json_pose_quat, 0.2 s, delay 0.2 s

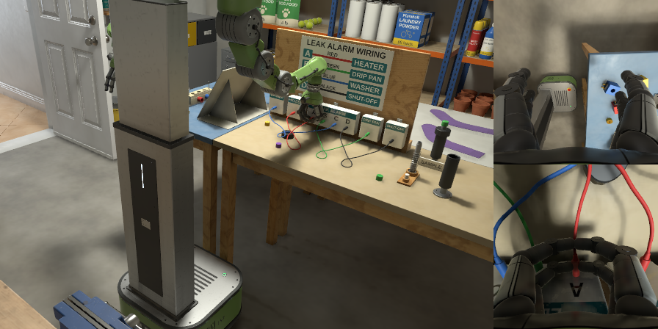R 631 -213 51, 1 0 -100, 1 100 0, 0, tips 18 -7 131, 18 5 130, -18 10 129, -18 -11 129. L 235 589 129, 0 0 -100, 100 -6 0, 126, tips 18 74 147, 18 -74 147, -18 -74 147, -18 74 147. Base. Camera -1020 -1007 746, 73 50 -46, 58 -81 5
{"right": {"position": [0.631, -0.213, 0.051], "rotation": [0.004, 0.006, 1.000, 0.001], "gripper": 0.000, "thumb": [0.018, -0.007, 0.131], "index": [0.018, 0.005, 0.130], "middle": [-0.018, 0.010, 0.129], "ring": [-0.018, -0.011, 0.129]}, "left": {"position": [0.235, 0.589, 0.129], "rotation": [0.001, -0.730, -0.684, -0.001], "gripper": 0.126, "thumb": [0.018, 0.074, 0.147], "index": [0.018, -0.074, 0.147], "middle": [-0.018, -0.074, 0.147], "ring": [-0.018, 0.074, 0.147]}, "base": [0.000, 0.000, 0.000]}

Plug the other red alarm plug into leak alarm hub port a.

{"right": {"position": [0.631, -0.213, 0.052], "rotation": [-0.003, 0.006, 1.000, 0.000], "gripper": 0.025, "thumb": [0.018, -0.025, 0.131], "index": [0.018, 0.024, 0.130], "middle": [-0.018, 0.025, 0.130], "ring": [-0.018, -0.025, 0.130]}}
